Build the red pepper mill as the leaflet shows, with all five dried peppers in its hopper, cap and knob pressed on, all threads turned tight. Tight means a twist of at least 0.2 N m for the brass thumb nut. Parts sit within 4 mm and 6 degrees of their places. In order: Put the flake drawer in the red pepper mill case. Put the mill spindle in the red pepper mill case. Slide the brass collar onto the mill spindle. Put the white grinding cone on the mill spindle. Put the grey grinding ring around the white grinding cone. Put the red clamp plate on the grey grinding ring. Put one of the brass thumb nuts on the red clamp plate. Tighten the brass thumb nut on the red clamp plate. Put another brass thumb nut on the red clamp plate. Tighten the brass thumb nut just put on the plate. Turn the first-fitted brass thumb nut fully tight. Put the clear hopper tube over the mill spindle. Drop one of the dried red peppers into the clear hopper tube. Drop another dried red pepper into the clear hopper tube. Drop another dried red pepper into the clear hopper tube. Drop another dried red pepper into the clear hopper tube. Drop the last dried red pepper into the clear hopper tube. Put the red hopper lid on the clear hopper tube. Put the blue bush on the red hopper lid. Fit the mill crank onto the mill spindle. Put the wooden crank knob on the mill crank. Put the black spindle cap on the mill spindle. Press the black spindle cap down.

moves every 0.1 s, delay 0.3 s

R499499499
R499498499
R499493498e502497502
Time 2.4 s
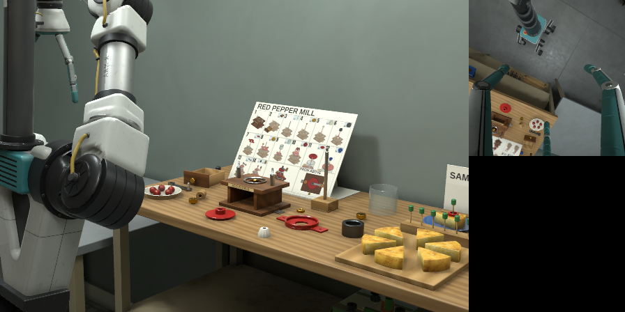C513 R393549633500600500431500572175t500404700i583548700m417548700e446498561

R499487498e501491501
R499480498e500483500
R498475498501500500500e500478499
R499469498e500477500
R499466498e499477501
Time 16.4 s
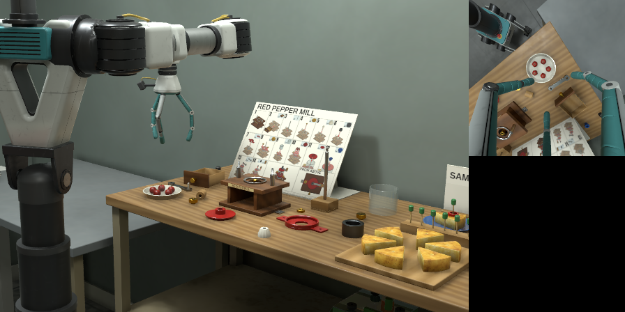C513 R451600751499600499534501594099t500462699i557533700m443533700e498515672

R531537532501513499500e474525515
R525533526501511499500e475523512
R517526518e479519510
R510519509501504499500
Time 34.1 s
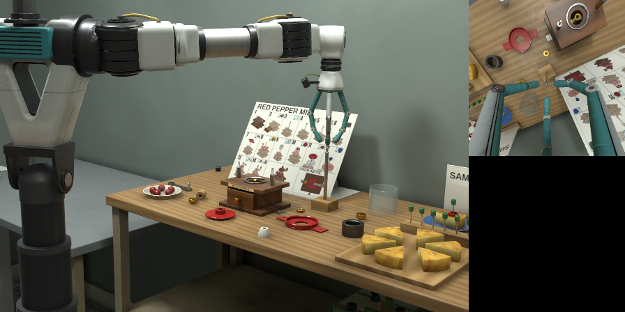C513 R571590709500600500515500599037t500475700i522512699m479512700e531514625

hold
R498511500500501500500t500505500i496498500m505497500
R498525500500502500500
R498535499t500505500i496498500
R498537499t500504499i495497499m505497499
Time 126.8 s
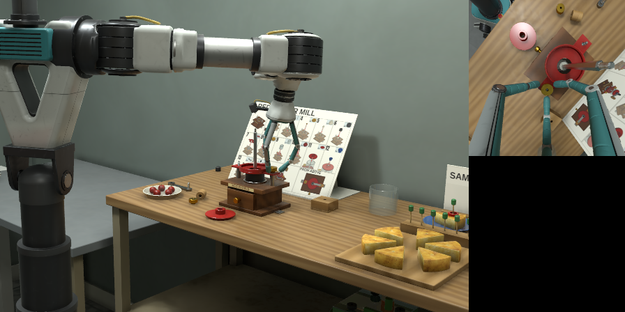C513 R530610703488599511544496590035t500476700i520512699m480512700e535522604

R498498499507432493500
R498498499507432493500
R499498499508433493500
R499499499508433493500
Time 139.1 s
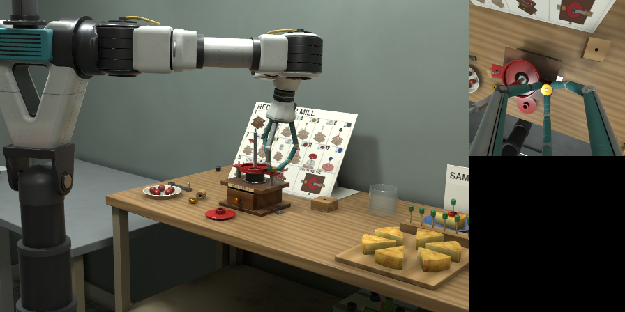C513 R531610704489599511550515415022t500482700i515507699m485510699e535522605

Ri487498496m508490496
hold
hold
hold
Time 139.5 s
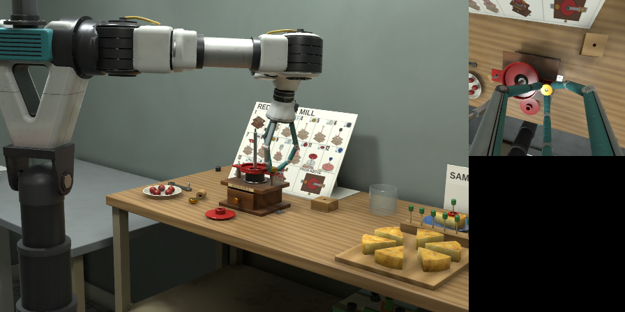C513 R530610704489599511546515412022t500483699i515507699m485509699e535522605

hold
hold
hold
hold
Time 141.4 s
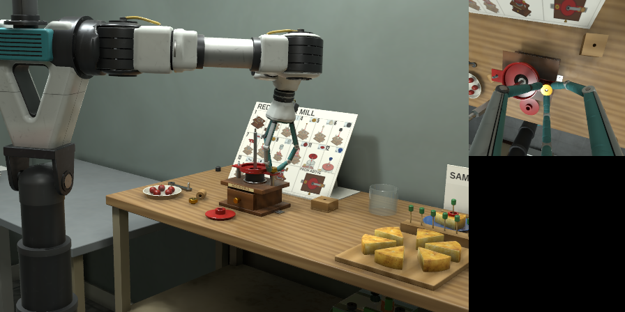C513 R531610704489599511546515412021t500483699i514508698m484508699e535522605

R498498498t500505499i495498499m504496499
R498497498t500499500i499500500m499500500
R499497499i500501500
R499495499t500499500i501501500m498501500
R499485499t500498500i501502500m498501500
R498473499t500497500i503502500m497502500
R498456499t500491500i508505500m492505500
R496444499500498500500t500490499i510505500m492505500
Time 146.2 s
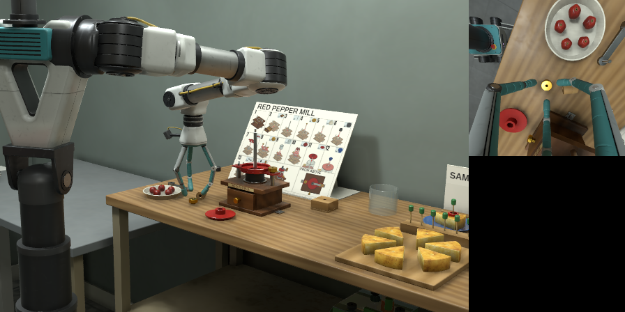C513 R471633720500600500570500571050t500468700i527515699m473515699e520535646

R498515499t500502500i499500500m501499500
R499514499t500502500i498499500m502499500
R499511499t500506499i493496499m507496499
R499507499t500502500i498499500m502499500
R499504499t500505499i493496499m507496499
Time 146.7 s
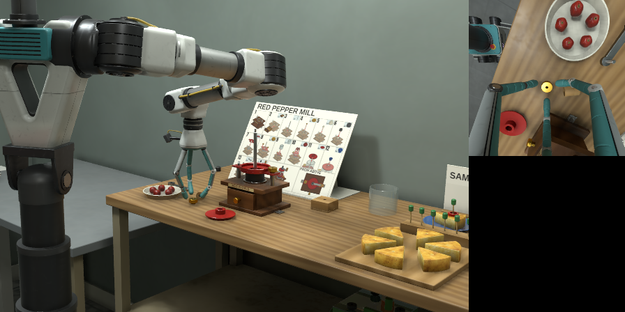C513 R471636720500600500570500571043t500472699i524514699m476513699e519536646

Rt500497501i504502501m496503501
Ri504502501
hold
hold
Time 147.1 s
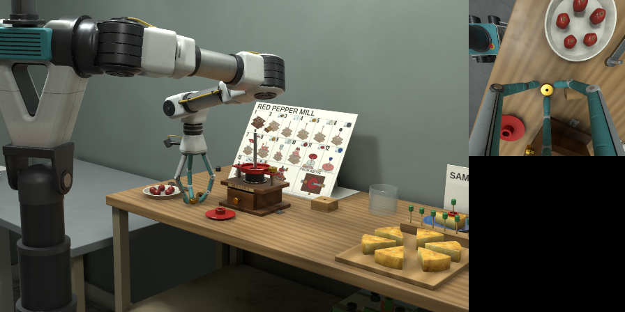C513 R471639720500600500570500571035t500475699i520512698m480511699e519538646

hold
Rt500506500i495497500m504497500
Rt500511500i490495500m509494500
Rt500512500i490494500m510494500
Rt500502500i498499500m502499500
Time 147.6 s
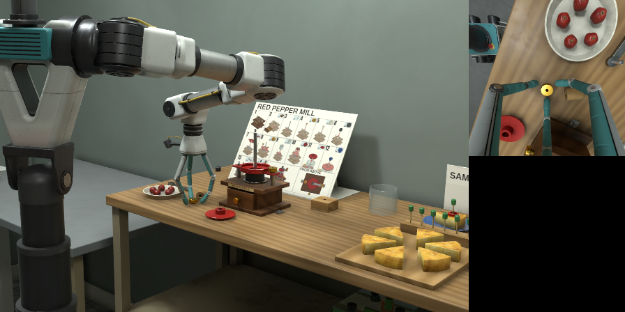C513 R471640720500600500570500571042t500472700i524514699m476514699e518538646

Rt500505498i494496498m506497498
Rt500509496i488493495m511493495
R499492500t500507498i491495497m508495497
R498479500t500507498i490494497m509495497e503489499
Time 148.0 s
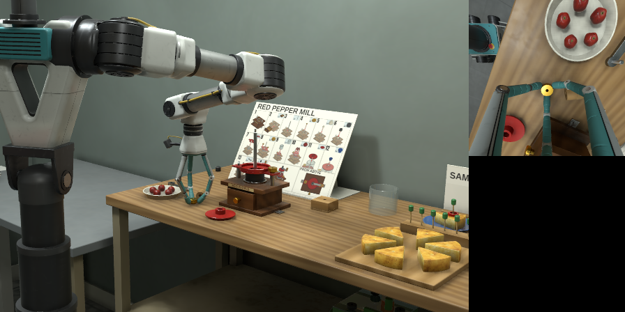C513 R471640720500600500570500571025t500482700i517510700m483510700e519538646

R500462500500499500500t500508498i490493496m510494497e506480497
R502447500500497500500i489493496m511494496e508473495
R507441500499492500500
R513443501499486500500m512494496
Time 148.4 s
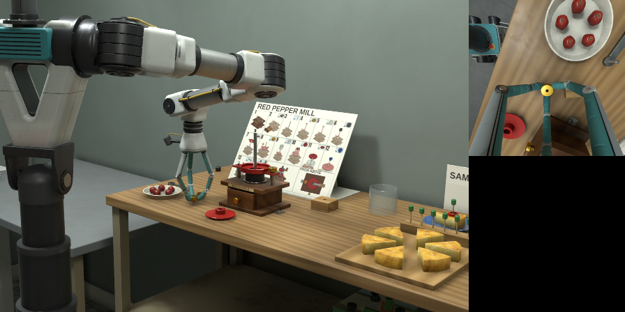C513 R471636720500600500570500571022t500483699i515509699m485509699e519537646

R520452503499481500500t500510497i487492495m513493495
R523462504500478500500t500511496i485491494m515492494
R525472504500477500500t500512496i485490494
R525479503500476499500
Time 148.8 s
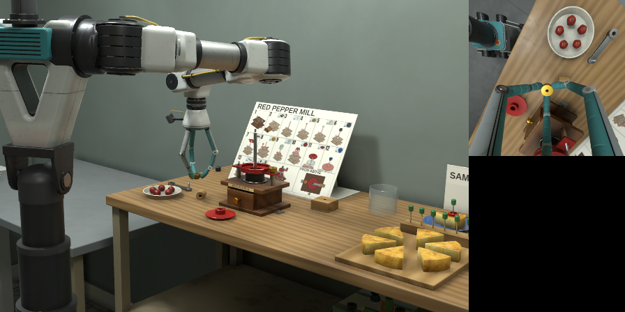C513 R474618721500600500563500578022t500483699i515509699m485509699e521528644

R525484504500476499500
R525486504500476499500
R526488504500476500500e504491493
R525489504500476500500e503492495
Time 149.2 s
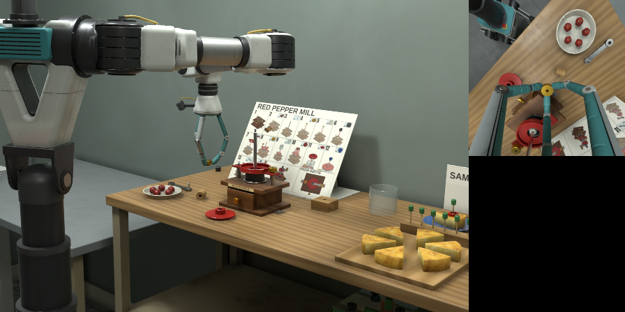C513 R483609722500600500540500592021t500484698i515509699m485509698e524523641

R525490504500476500500
R525491503500476499500
R525490503500476499500
R525491503500476499500
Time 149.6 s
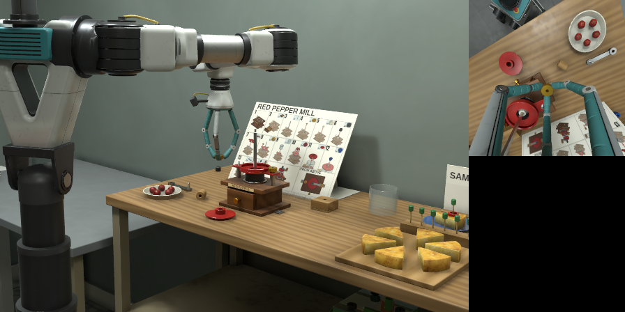C513 R492606724500600500513500599021t500484698i515509699m485509698e525521639

R523492503500478500500
R519496503500481500500
R513500502500486500500
R507505501500491499500t500511497i484491494
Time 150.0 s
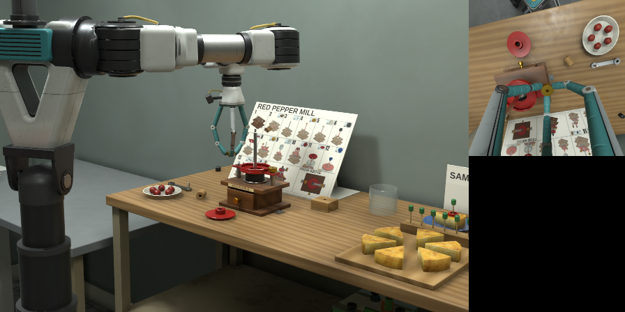C513 R501603725500600500486500599021t500484698i515509699m485509698e526520637

R503506500
R500505499
R499503499
hold
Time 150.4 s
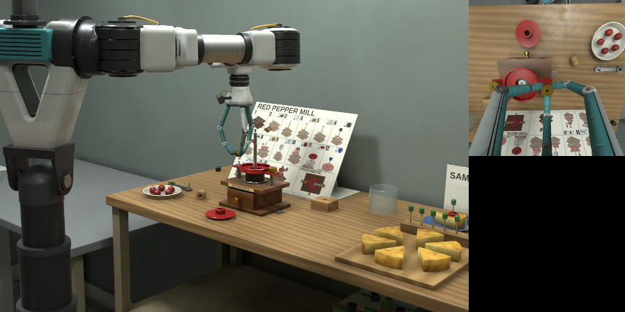C513 R506604726500600500470500596021t500484698i515509699m485509698e526520637

hold
hold
R498499500499500502500
R498499499498500504500
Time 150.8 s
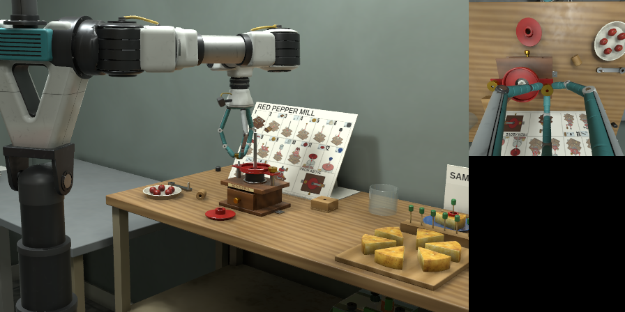C513 R506605726501600500470500595021t500484699i515509699m485509698e526521637

R499501499498500504500
R499503499
R499505499499500501500
R499506499
hold
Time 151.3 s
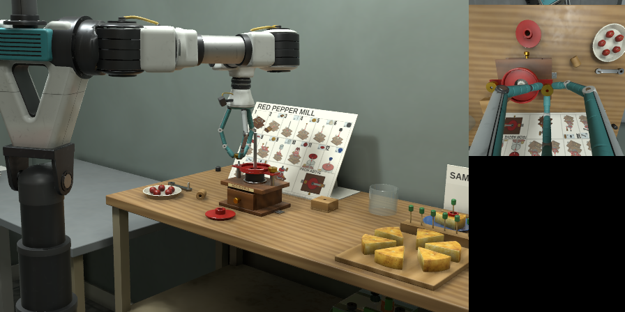C513 R506606726497600498470501595021t500484699i515509699m485509698e526521637

R499502499
hold
hold
hold
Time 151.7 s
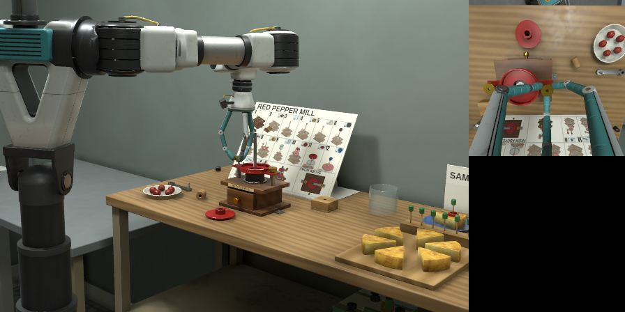C513 R506608726496600497470502595021t500484699i515509699m485509698e525522638

hold
R498501499t500510497i486491494m514493495
R498504499500502500500t500509498i487491495m513493496
R498504499500514500500t500508497i488492495m512494496e500500500
R498502499499529499500m511494496e499499502
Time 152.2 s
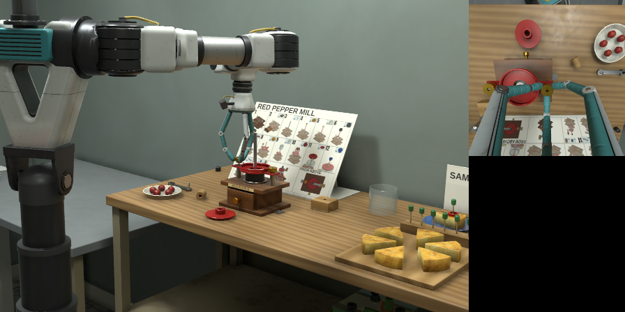C513 R506608726496600497470502595021t500484699i515509699m485509698e525522638

R498499499499539499500t500508498i489493496
R498499499498544499500t500508498m510494497
R498499499498545499500i489494496
R498499499498545499500
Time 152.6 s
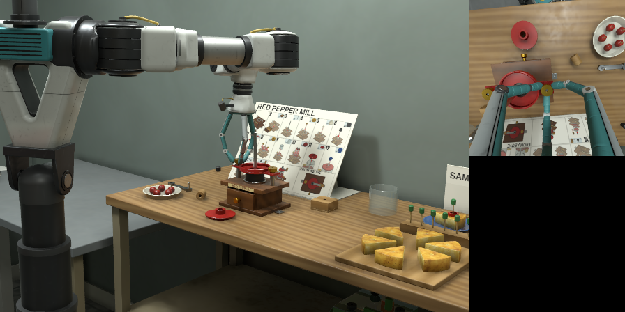C513 R506610726496600497483502598021t500483699i515508699m485509698e525522638

R498499499498545498500e500499500
R498498499499543498500
R496498500499531494500
R495497501497517489500
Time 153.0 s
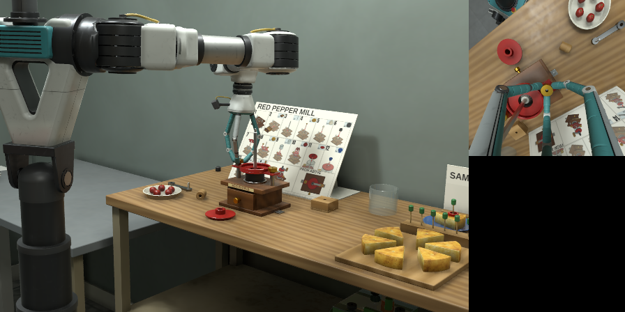C513 R506610726496600497533504594022t500483699i515508699m485509699e525523638

R494497502495506487500
R494497503493505488500
R496498502496522491500
R497498501501542492500e494500510
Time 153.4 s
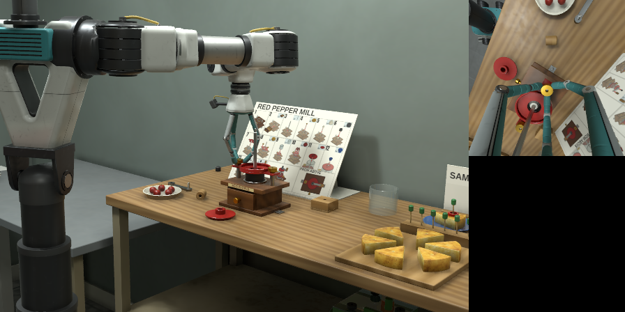C513 R506610726501600496566502575022t500483699i515509699m485509699e525522640

R498497500505557492500t500507498i491494497
R499497500507563492500
R499497500508566493500e500501500
R498498500508566493500
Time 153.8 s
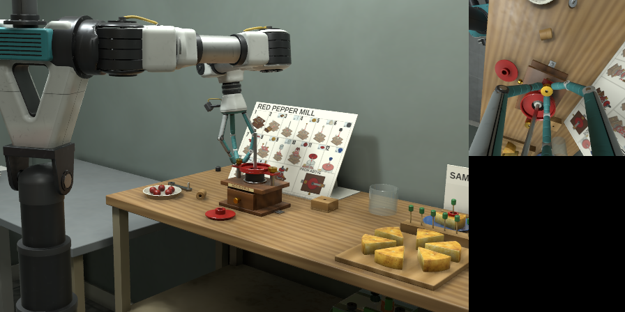C513 R505610726511599489580497559022t500483699i514509698m484509699e521521646

R498497500508567493500m511492495
R498498500508563493500
R498498500506546494500e500501500
hold
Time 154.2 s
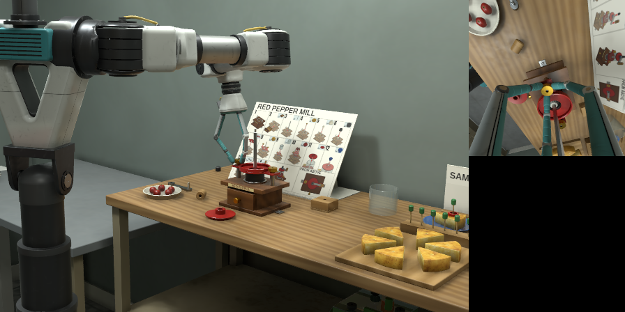C513 R505609726511599489599488490022t500484699i515509699m484510699e521522646

Ri489493496
hold
R499497500500501500500
hold
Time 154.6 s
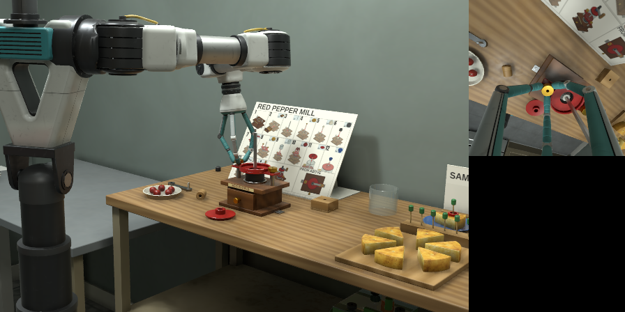C513 R505610726511599490576484437022t500484698i515509699m485510699e521522646

hold
R498497499t500503499i494497498m506496498
Rt500501500i501500500m501500500
Rt500499500m499500500
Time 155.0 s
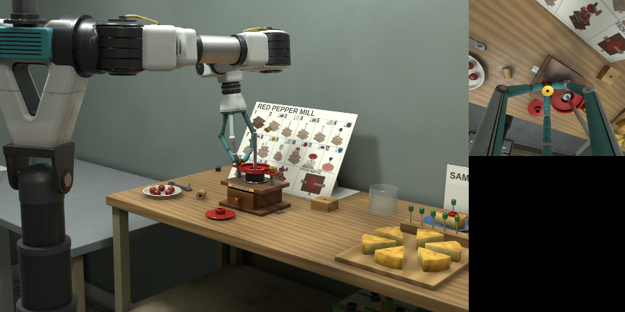C513 R505609726511599489575485435022t500484698i515509699m485509699e521522646

R499498499500496500500t500498500i501501500m498501500
R499499499497478502500t500497500i501501500
R499500499495457504500t500497500i502501500m498501500
R499500499493441506500t500497500i503501500m498501500e500499500
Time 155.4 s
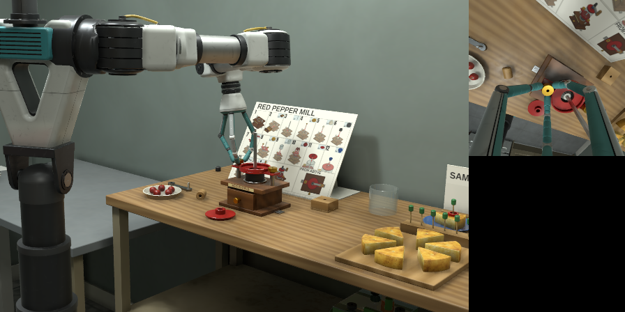C513 R505609726511599490575485435025t500483699i517510699m483511700e521522646

R499499499492434507500t500497501m498501500
R499498499492432507500t500497501
R498499499492431507500m499500500e500499500
R498499499492431507500i501500500m499500500
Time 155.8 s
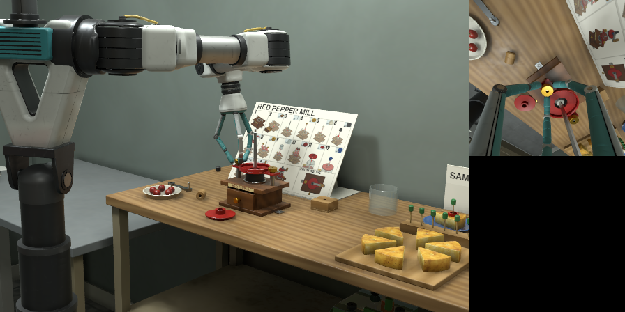C513 R505609726512599490597486478031t500479699i519511699m481512700e521522646

R499499499492431507500t500499500
R499498499492431507500e500498500
R499498499492431507500
R499498499491431507500
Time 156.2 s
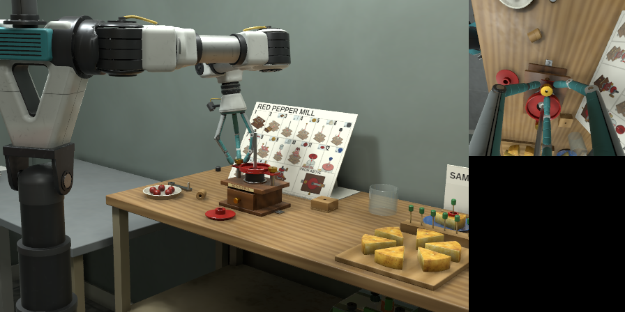C513 R505610726512599490584496554034t500477700i520512700m480512700e521521646

R498499499491431507500e499499502
R498499499491431507500
R498498499492431508500
R499498499492431508500e500497500
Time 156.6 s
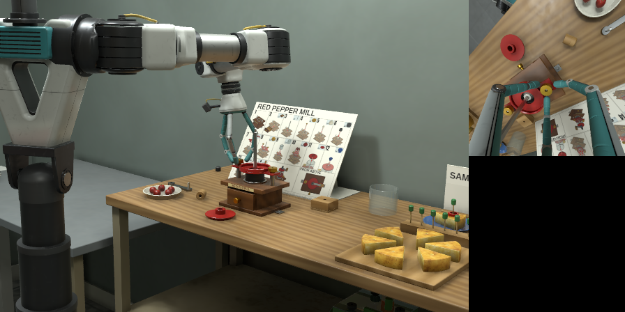C513 R506609726512599490521508598035t500476700i521512700m480512700e521521646

R499499499492431508500
R499499499492431507500
R498500499492431507500
R498499499492431507500e500500500
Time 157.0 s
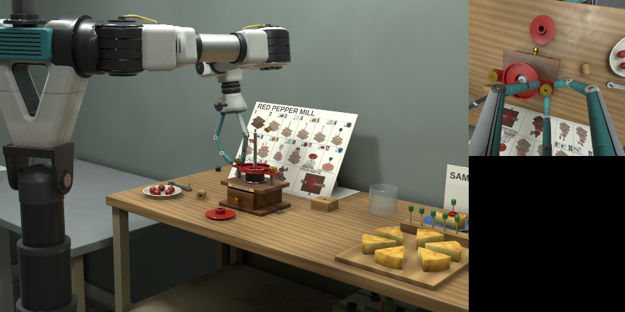C513 R505609726511599490445515582035t500476700i521512700m480512700e521520646

R499498499492431507500
R499498499492431507500
R498498499492431507500e500499500
R498498499492431507500
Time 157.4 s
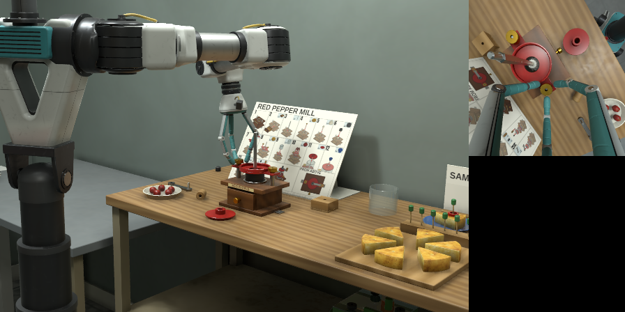C513 R505610726511599489402513516035t500476700i521512700m480512700e521520646

R498498499492431507500
R499498499492431507500e500498500
R499499499492434507500
R499499500495452505500
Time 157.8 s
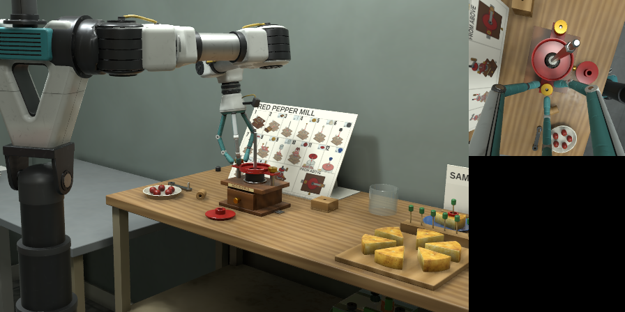C513 R505609726512599489419503441035t500476700i521512700m480512700e521519646

hold
R499498499499490501500
hold
R498498499
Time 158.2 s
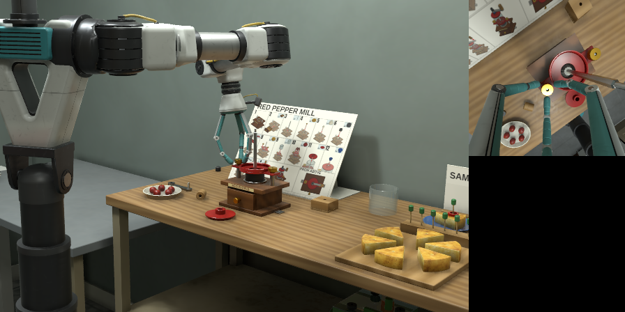C513 R505609726512599489474493404035t500476700i521512700m480512700e521519647

hold
Rt500505500i495498500m505497500
R499498499
Rt500505500i496498500
Rt500505500i500499500m504497500
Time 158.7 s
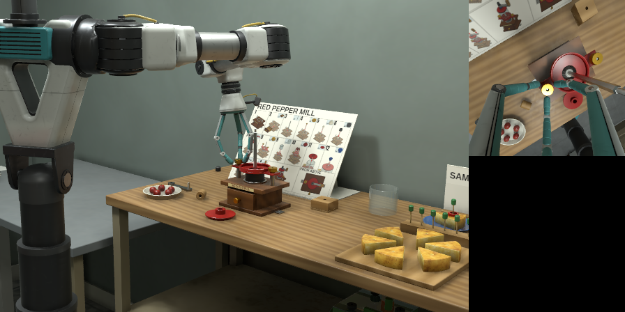C513 R505609726512599489478492403035t500476700i521512700m480512700e521519647

R498499499502512499500t500504499i495497498m505497498
R498499499504533496500t500506498i491495497m509495497e500500500
R499499499506553494500i490495497
R499499499507564493500m506495497
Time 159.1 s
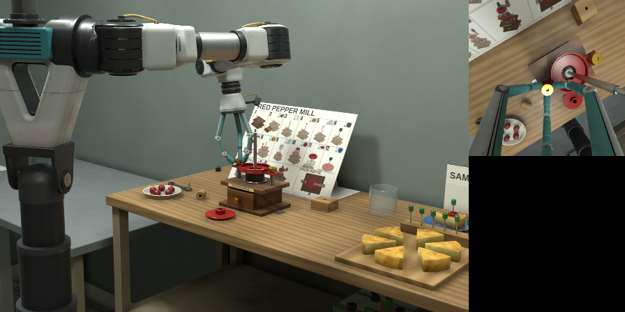C513 R505609726512599489478492403024t500482700i517510700m484509700e521519646

R499499499508568493500e500502501
R498499499508570492500i491497497
R498498499508570492500
R498498499508570492500e500501500
